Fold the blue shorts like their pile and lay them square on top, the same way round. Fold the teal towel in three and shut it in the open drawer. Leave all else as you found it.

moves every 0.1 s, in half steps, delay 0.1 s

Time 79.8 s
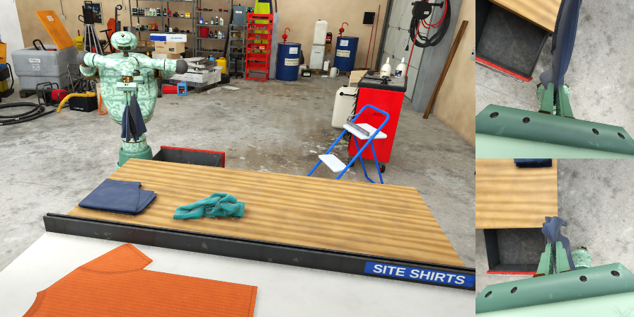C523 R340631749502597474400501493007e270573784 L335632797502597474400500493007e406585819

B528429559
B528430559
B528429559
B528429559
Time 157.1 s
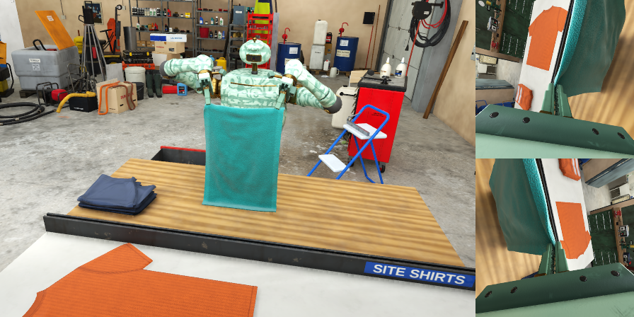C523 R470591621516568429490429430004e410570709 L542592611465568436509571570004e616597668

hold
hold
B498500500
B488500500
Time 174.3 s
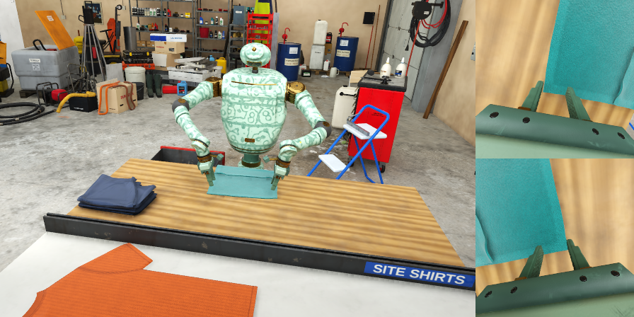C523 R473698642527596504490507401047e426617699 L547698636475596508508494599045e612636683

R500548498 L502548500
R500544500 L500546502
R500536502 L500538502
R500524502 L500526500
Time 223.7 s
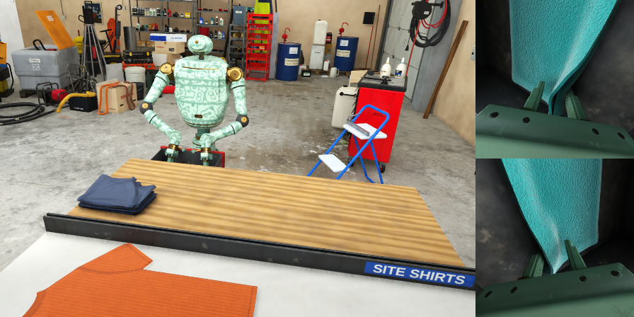C523 R390745775483589457487455412040e345657828 L452745766504589454513545588040e510672824

R504496528528500496500 L504496528528500496500
R504494530532500496500 L502492532532500496500
R504490530532500496500 L502490532532500496500
R504486526528500496500 L502486528528500496500
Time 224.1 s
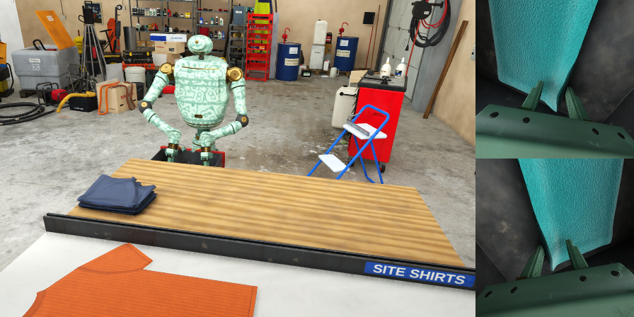C523 R390744781485596474486472405044e344655826 L453745771506595471514528595044e509671823

R503478522524500497500 L503480520524500497500
R502466514518502498500 L502466514518500498500
R501454508512502498500 L501454508512500498500e506492487
R501448506506500499500e482470486 L503448506
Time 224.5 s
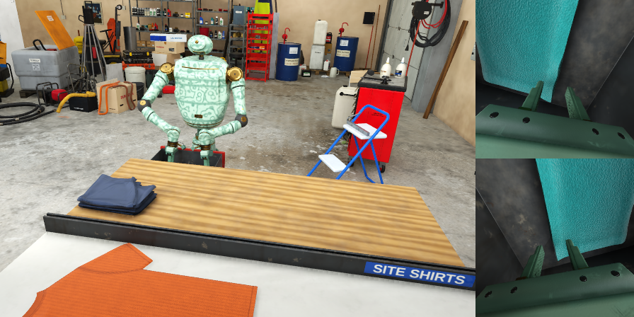C523 R391739785488599491486490402044e343652824 L453740776509599488515511598044e508671822

R501448504504500499500 L503448504504500499500
R499450504 L501450504
R499452504 L503452504
R499452504 L505452503
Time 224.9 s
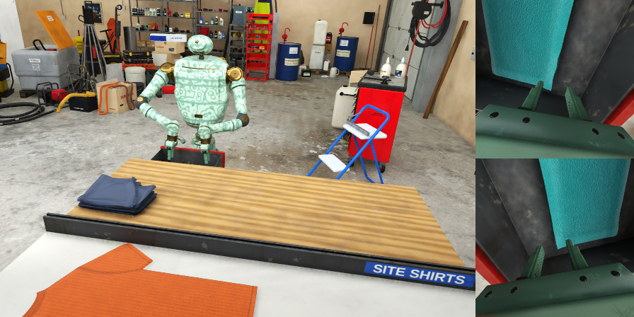C523 R391730786489599495485493401044e339646822 L453731777509599491515507599044e510669820

R496450503 L505452503
R494452503 L504452501
R494452503 L504452501
R494456503 L506454501
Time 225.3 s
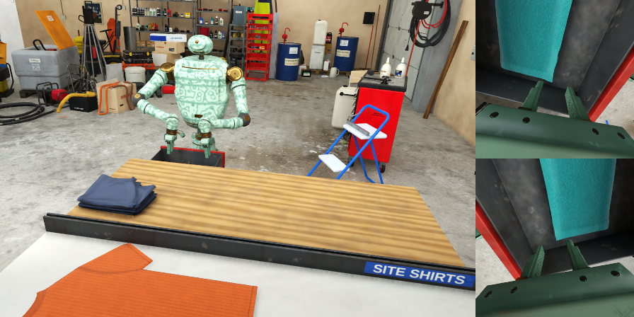C523 R390718787489599494486493401044e335641821 L454719777509599491515507599044e512668819

R496460501 L506460501
R494468501 L506468501
R496476503 L504476499
R498486502 L502486500
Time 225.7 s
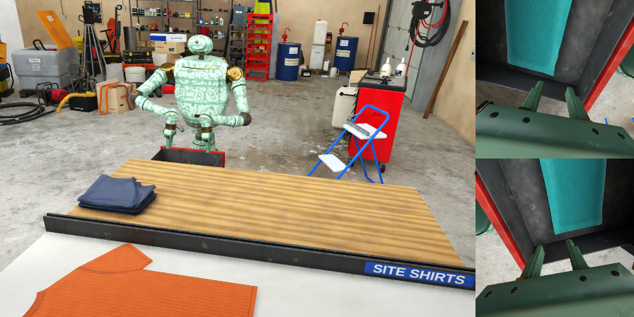C523 R389710787489599495485493401044e332636820 L456711778509599491515507599044e514666817

hold
R500500500
hold
R503500504500500500496 L502498502
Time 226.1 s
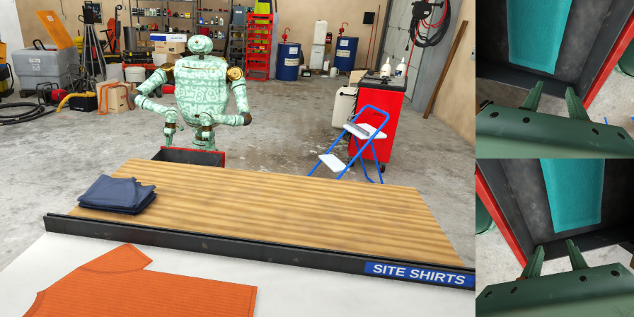C523 R389708787489599495485493401044e332635820 L456709778509599492515507599044e514666816

R513498518498500498500 L516486502
R525498537495500497493 L535470503
R538500559494500497500 L555454503
R546500572492498497493 L569446505
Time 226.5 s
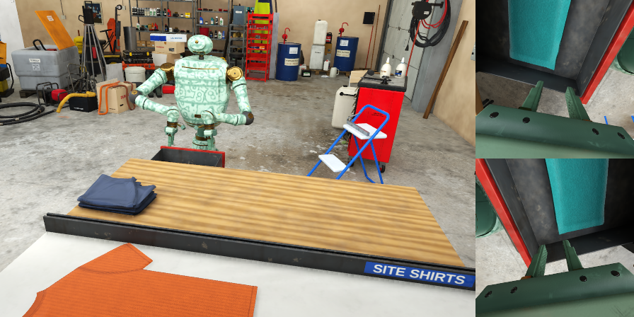C523 R392708792490599493485491402033e332636820 L461705778509599491515507599044e518665816

R549500576491498495500 L573444504e577452487
R546500570491500495492 L569446505e575444488
R541500563491500495500 L563450503e566448495
R538500553491498495493 L561454504e557456504
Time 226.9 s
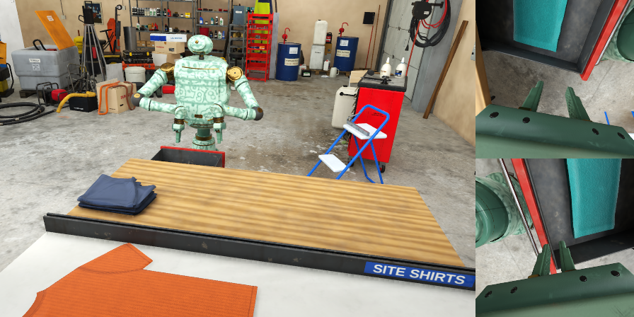C523 R402709808493599486485485402018e335641821 L475693779509599491515508599044e533656814

R532502542491498495500 L555464505
R528502530491500495500 L551470503500498500503
R521504521494500497500 L545476502500488502500
R518506512496500499500 L539480503501478506500
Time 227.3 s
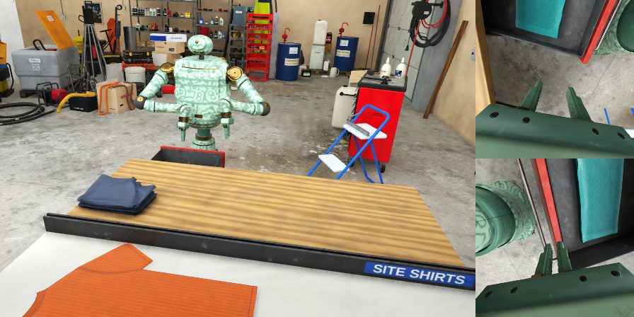C523 R409709816496598479486479403011e339646821 L487686779509599491513508599047e544648816

R515508508496500499500e515506494 L537484503499474510500
R513510506496500501503e518496485 L535488503499474510500
R509506505e520472467 L520492501501482506500
R502502502500500500495e523448450
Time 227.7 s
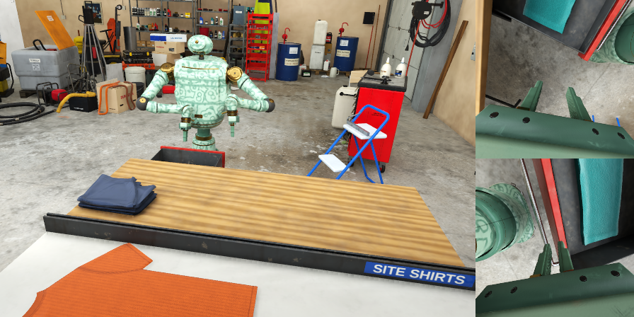C523 R412711817496597477486476404014e342647820 L494683780504600492495508600047e552643822

Re529434444
Re535430445 L500500500
Re542428450
R500498502e548428455
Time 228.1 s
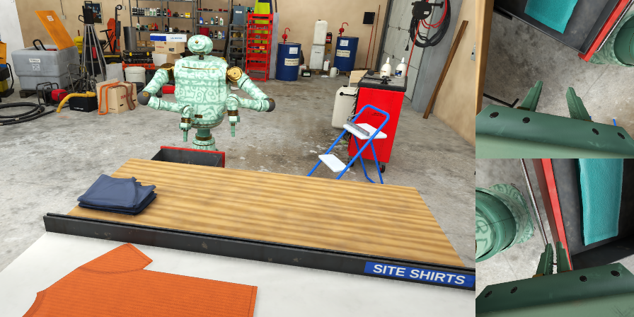C523 R412711817497597476486476404008e349635809 L494683779504600493493507600047e552642822

Re555428460
R500502502500500500503e556438468 L504498501498496502503
R506508503500500500503e550464479 L516492502499486506500
R509510505498500500500e541486488 L525490503499480508500
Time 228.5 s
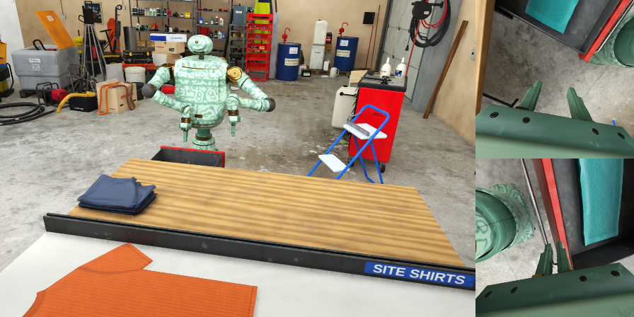C523 R412712817497597476485476404011e360621801 L495683780503600493491508599050e553642822

R507508505498500500497e545476488 L516492502501486506500
R502502502e555458486
Re559450488
R500502502e552462493 L502500502500496500503
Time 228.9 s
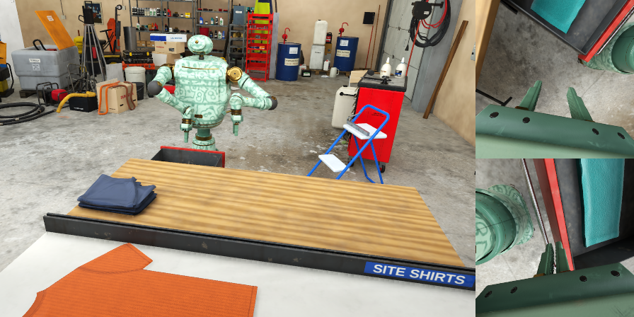C523 R413713818497597475485475404006e370615798 L498682780500600493482507598050e556640825

R506510503e530494500 L512494502499486506500
R509518505498500500500e511526505 L523490503499476510500
R509524505496500501500e499540506 L525490503499472510500
R506526503496498501494e495544507 L522492501499470510504
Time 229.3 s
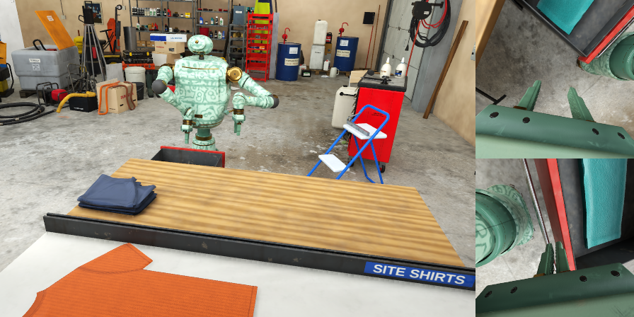C523 R414716818496596474485474405006e377613798 L501681780496600493470506595053e559637828

R506528501496498501500e487550510 L520492501500470512500
R505528503496500501500e482554513 L518494502500472512500
R504528501496500501500e484548514 L514494500499474510500
R502524502496500501500e487540512 L508496501499478508503e508492517
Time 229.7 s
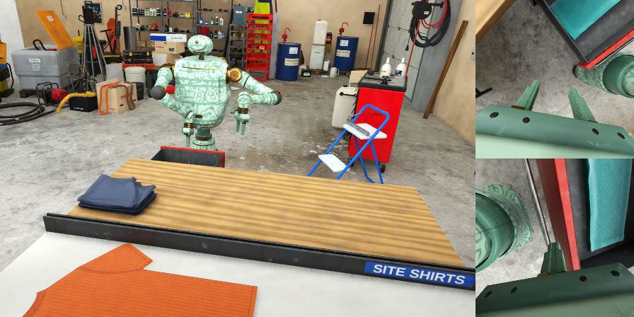C523 R415722819496596471486471405000e374623800 L505679780489599491450503587057e564633834

R500520500e487532512 L504498499501482506500
R500514500498500500500e487526510 L502500500501486506500
R500508500
hold
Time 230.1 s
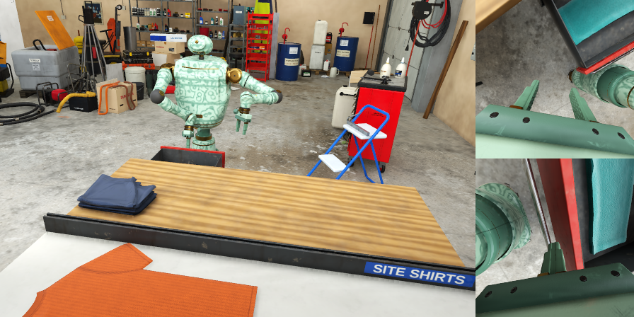C523 R416726819495595470486469406000e372630802 L506679780486598490440500580060e565631836

hold
R498498488494500501500e486510504
R496500472490500501500e475518509
R494500456484500502500e469522512
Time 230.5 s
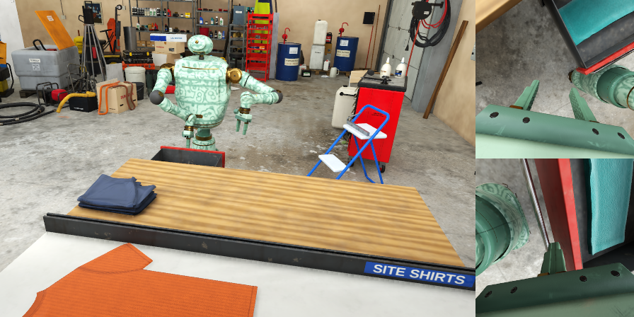C523 R415726817495594467487467407000e370631803 L506679780486598490440500580060e565631837

R493500446480500503500e470524514
R491502437478500503500e470524516
R490502425476500503500e470522516
R490502427476500503500e474524518
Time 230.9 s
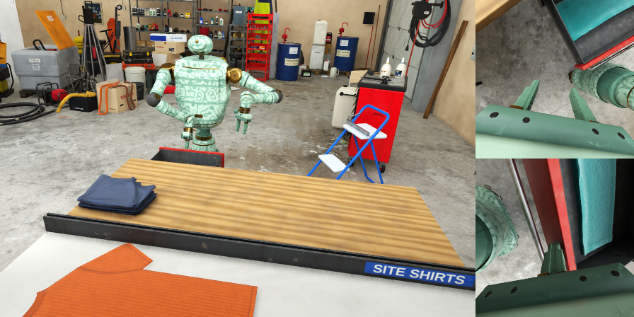C523 R414726807493590456487456411000e364636806 L506679780486598489440500580060e565631837

R490502429474500504500e476526517
R490502431476500503500e480526517
R490502429476500501500e482524519
R492500428476498501500e484522518
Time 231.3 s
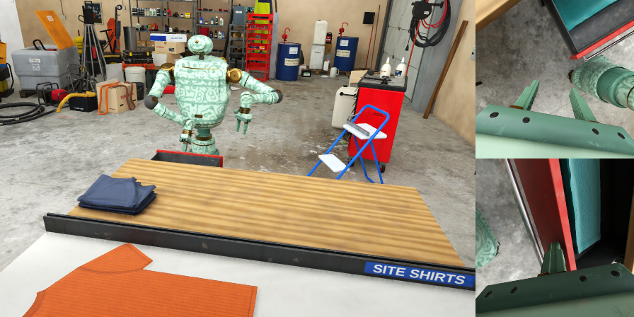C523 R412727796491583444488444418000e359642809 L506679780486598489440500580060e565631837

R492500428476498503500e489522520
R493500432478500503500e492522517
R493500432480500503500e496518513
R493500432482500502500
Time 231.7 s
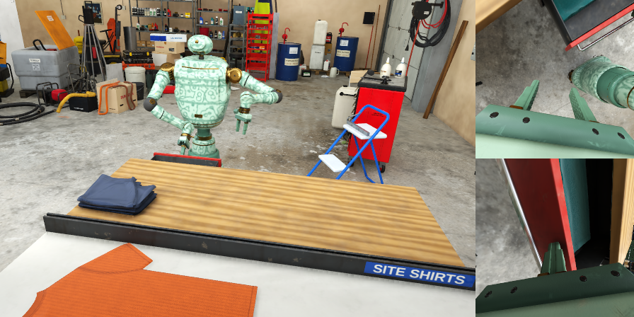C523 R410727782489572431489430429000e357646814 L506679780486598489440500580060e565631837

R493500432484498502500
R495500432484498502500
R495502434484498500500
R495502434484498500500
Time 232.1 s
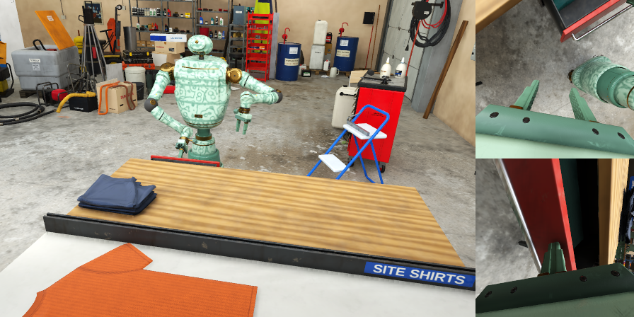C523 R408727769488563424491423437000e358648814 L506679780486598489440500580060e565631837

R495502434484500502500e513510504
R495502436486500502500
R498502438486498502500
R498502440488498502500
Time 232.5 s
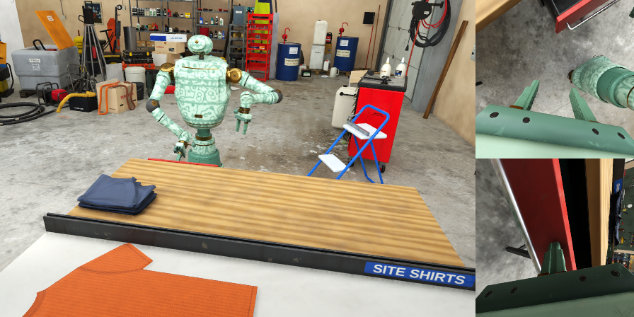C523 R406727759487556418492417445000e360649814 L506679780486598489440500580060e565631837

R499502446488498500500
R500500456490498499500
R501500466494498499500
R503500477
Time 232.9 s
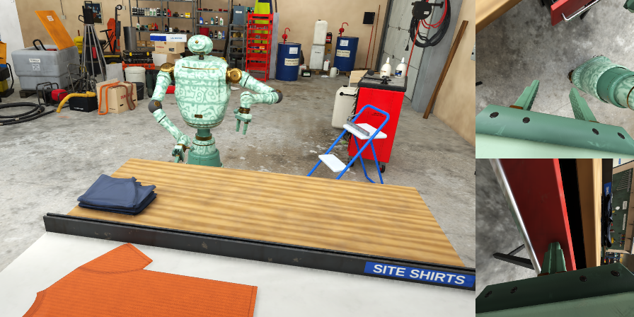C523 R405727748486548413493412453000e364650814 L506679780486598489440500580060e565631837

hold
R505500491500498500500
hold
R505500489
R504500481498498498500
R500500472
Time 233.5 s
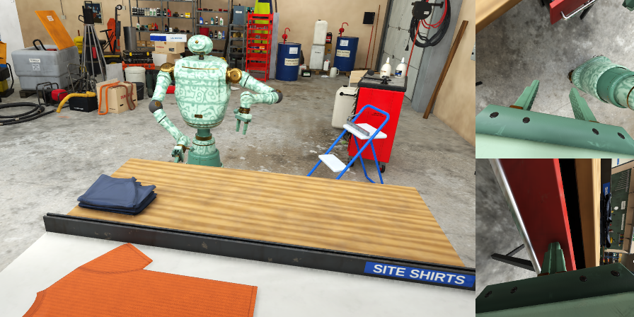C523 R405727747486547413493412453000e365650814 L506679780486598489440500580060e565631837

R499500462496498499500e512504502
R496500456496498501500
R495500452496498501500
R494500454496498501500
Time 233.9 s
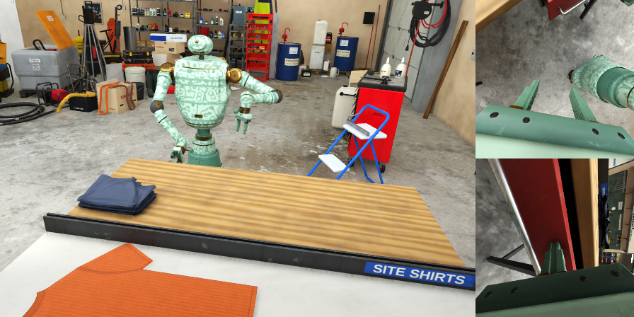C523 R404727741486545412493411456000e367651814 L506679780486598489440500580060e565631837

R495500462496498501500
R496500472
R498500482
hold
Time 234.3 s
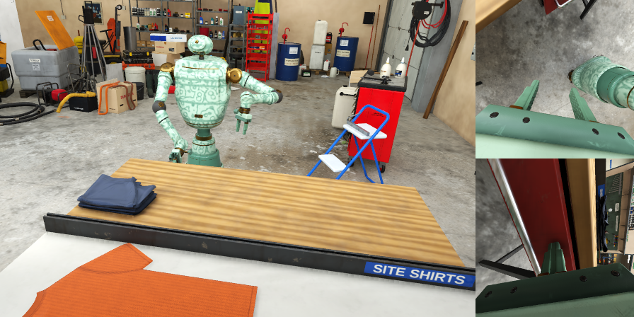C523 R403727735487543411494410458000e371651814 L506679780486598489440500580060e565631837

hold
R498500486
R497500480
hold
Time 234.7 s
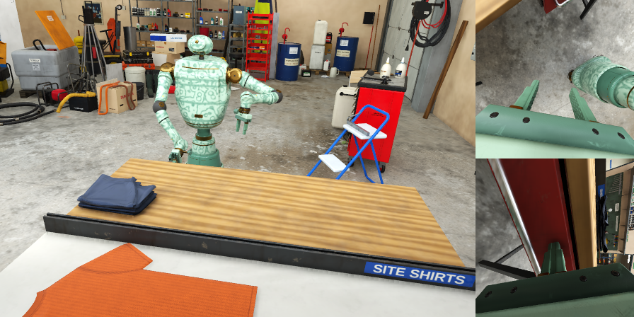C523 R402727733487543411494410458000e371651814 L506679780486598489440500580060e565631837

R498500488
hold
hold
R498500486
R496500482
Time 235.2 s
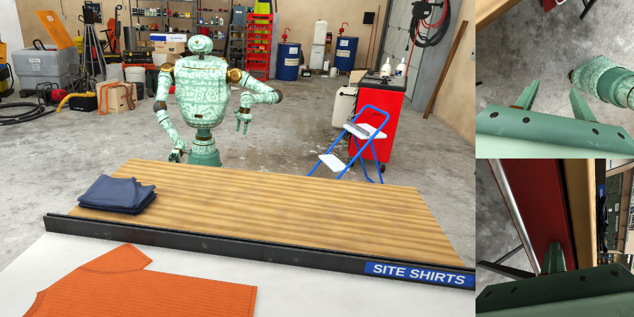C523 R402727733487543411494410458000e372651814 L506679780486598489440500580060e565631837

R496500482
hold
R499500492
hold
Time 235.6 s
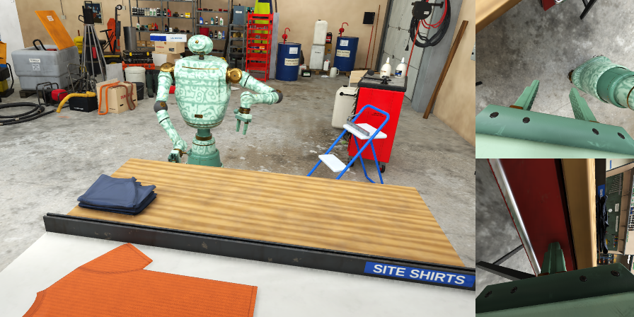C523 R402727731487543410494409458000e373651814 L506679780486598490440500580060e565631837

hold
R499500490
R498500486
R498500488
hold
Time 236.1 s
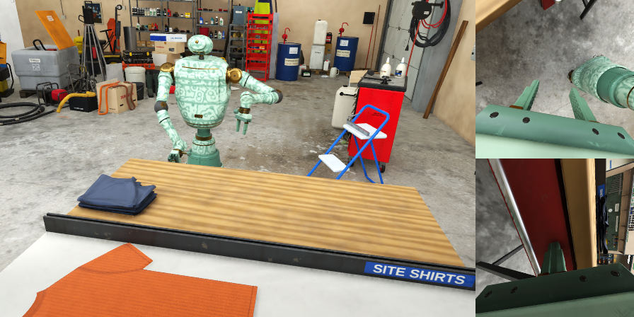C523 R402727730487543410494409458000e374651814 L506679780486598489440500580060e565631837

hold
R498500486
R497500480
hold
R495500480
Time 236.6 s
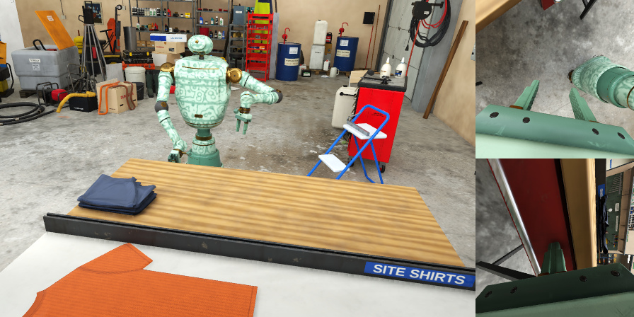C523 R402727730486543411494410458000e375652814 L506679781486598489440500580060e565631837

hold
hold
R498500502
R502498526504498497500
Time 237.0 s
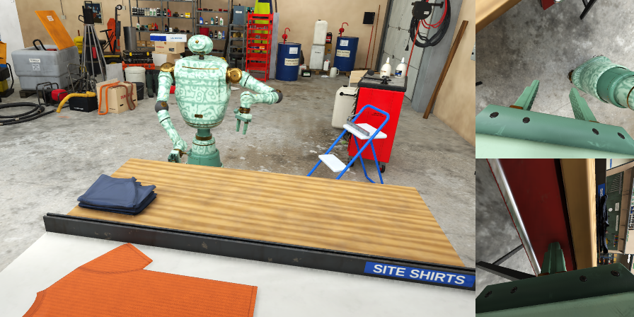C523 R402727730486543411494410458000e375652814 L506679781486598489440500580060e565631837

R506492558508500497500
R507480578510500499512
R501468581518500498500
R490458574525500494517e420462493
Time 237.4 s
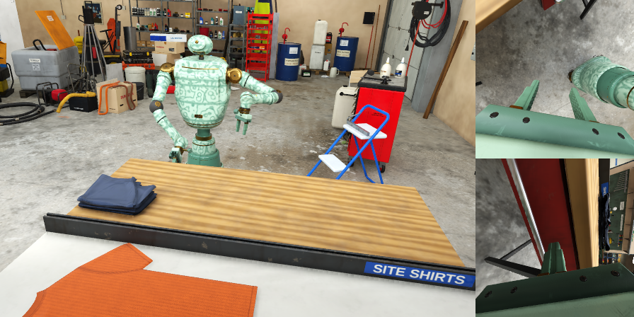C523 R402726740487547413493412453006e364650814 L506679780486598490440500580060e565631836

R481446569529500494500e416448493
R473436566530500496509e419444497
R467434557527502494500e428444502
R466440547525506493504e436448505
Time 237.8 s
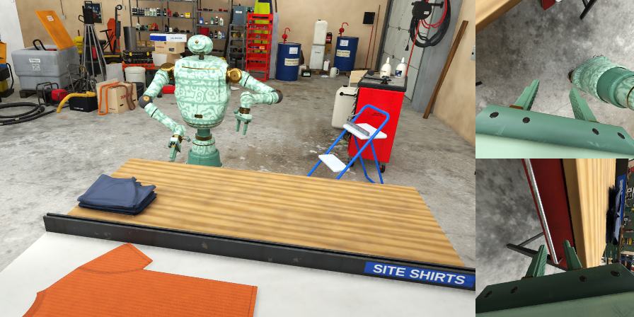C523 R399715755489564424490423437032e347641813 L506679780486598490440500580060e565631837

R465444541523514491500e446456507
R463448537521520489505e453462510
R460448536521522489500
R458448536520524487504
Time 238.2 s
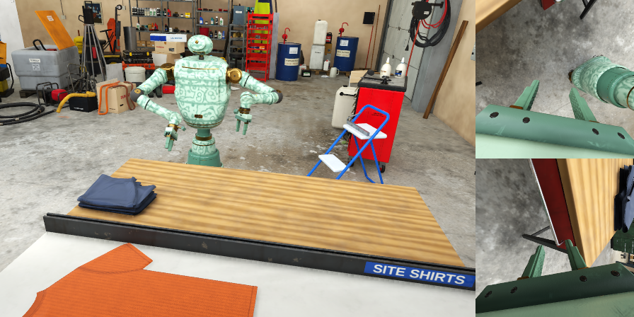C523 R392704763488575435482434427041e335631815 L506679780486598490440500580060e565631837

R456448534518524487500
R456452530518524487505
R453454529519524489500
R451452529521524489505
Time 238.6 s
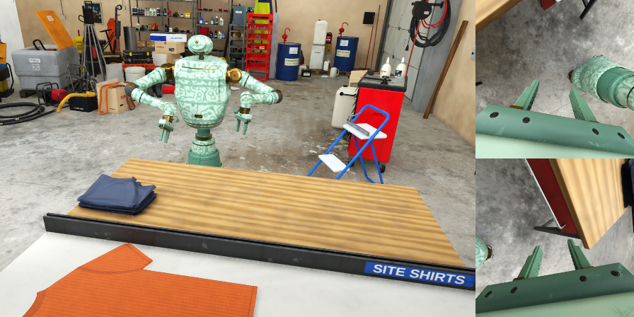C523 R382693771486585449462448424050e325623820 L506679780486598490440500580060e565631837

R449454527520524487500
R449456525518522487503
R450458521517522490500
R454464516517520490500
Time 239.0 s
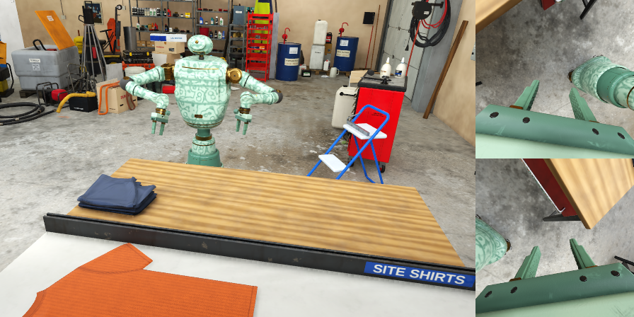C523 R372683776486592464445462425058e316615826 L506679780486598490440500580060e565631837

R463472511513516492500
R473480510509512495500
R485488506506506497500
R494496501502502498503
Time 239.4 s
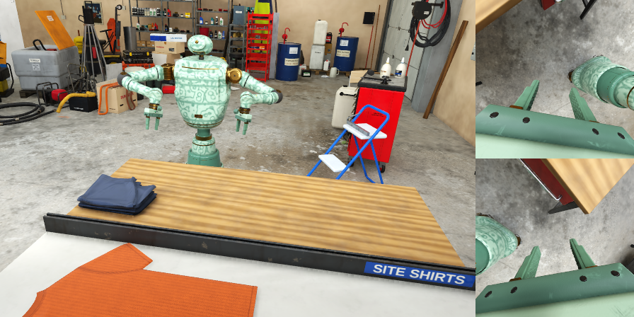C523 R364677779488596474435473429058e311610832 L506679780486598490440500580060e565631837

hold
hold
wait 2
E498492
E493469
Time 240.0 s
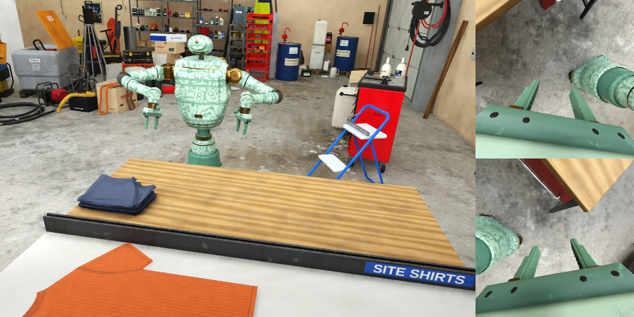C523 R363677779489596475434474430061e310610833 L506679780486598490440500580060e565631837

E486441
E482421
E482422
E487444
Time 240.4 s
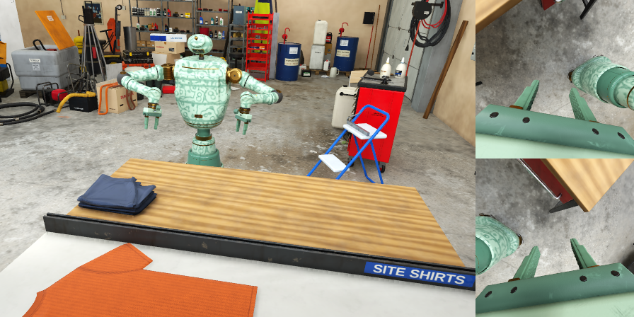C523 R363677779489596475434474429061e311610833 L506679780486598490440500580060e565631837

hold
hold
hold
hold
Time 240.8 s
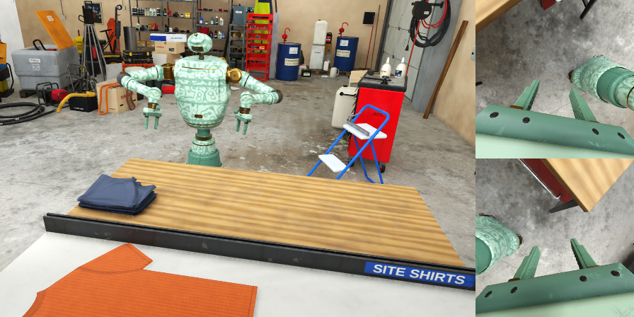C523 R363677779489596475434474429061e311610833 L506679780486598490440500580060e565631837

hold
hold
hold
hold
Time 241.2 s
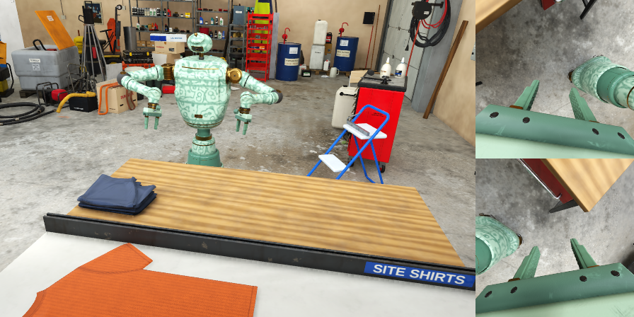C523 R363677779489596475434474429061e311610833 L506679780486598490440500580060e565631837

hold
hold
hold
hold
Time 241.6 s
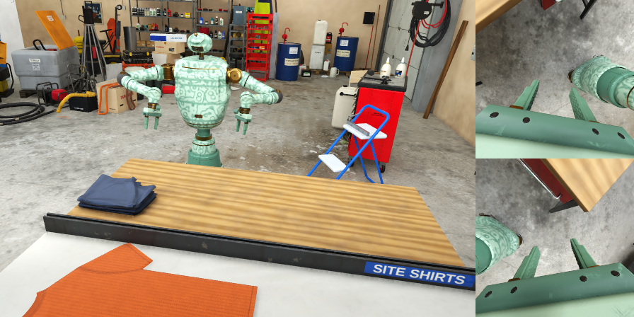C523 R363677779489596475434474429061e311610833 L506679780486598490440500580060e565631837

done
